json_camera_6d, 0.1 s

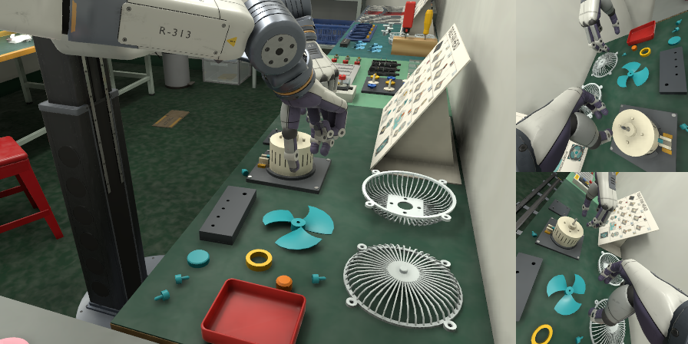R 76 -27 660, 5 90 43, 62 -37 69, 57, tips 15 12 124, 24 82 125, 6 85 125, -10 40 66, -21 39 60. L 104 -125 879, 2 87 49, -43 -44 79, 26, tips 15 -26 125, 23 -66 126, 6 -67 125, -10 -40 66, -21 -39 59. Base. Camera 459, 0 -88 -48
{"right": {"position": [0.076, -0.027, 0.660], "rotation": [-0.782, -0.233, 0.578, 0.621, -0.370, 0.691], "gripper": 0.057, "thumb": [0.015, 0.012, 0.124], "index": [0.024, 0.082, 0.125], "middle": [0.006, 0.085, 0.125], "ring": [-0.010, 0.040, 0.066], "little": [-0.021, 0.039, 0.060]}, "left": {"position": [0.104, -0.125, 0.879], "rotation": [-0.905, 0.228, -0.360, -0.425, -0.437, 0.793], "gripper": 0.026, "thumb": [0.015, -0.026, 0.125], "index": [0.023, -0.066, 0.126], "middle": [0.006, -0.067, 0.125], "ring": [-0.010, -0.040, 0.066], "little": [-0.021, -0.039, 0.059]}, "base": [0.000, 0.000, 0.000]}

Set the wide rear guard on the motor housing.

{"right": {"position": [0.127, -0.011, 0.676], "rotation": [-0.863, -0.108, 0.493, 0.490, -0.415, 0.767], "gripper": 0.037, "thumb": [0.015, 0.023, 0.124], "index": [0.024, 0.070, 0.125], "middle": [0.006, 0.073, 0.125], "ring": [-0.010, 0.040, 0.066], "little": [-0.021, 0.039, 0.059]}, "left": {"position": [0.149, -0.106, 0.875], "rotation": [-0.943, 0.217, -0.252, -0.326, -0.453, 0.830], "gripper": 0.024, "thumb": [0.015, -0.027, 0.124], "index": [0.023, -0.066, 0.126], "middle": [0.006, -0.067, 0.125], "ring": [-0.010, -0.040, 0.065], "little": [-0.021, -0.039, 0.059]}, "base": [0.000, 0.000, 0.000]}
